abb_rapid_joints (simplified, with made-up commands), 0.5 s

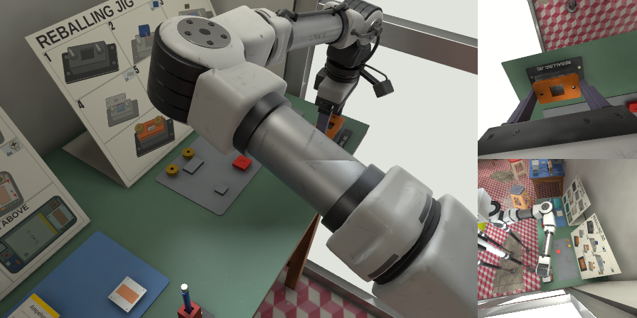R joints 6 102 98 106 -99 -79 -107, 496 -418 51, 0 0 -100, 7 100 0, 81. Torso joints 605. Base. Camera 397 197 546, 31 -62 -72, -88 -48 3
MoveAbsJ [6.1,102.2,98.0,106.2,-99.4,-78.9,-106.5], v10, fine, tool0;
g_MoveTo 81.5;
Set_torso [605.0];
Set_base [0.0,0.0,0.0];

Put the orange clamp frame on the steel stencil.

MoveAbsJ [6.3,101.3,98.9,106.2,-98.2,-78.3,-106.8], v30, fine, tool0;
g_MoveTo 71.5;
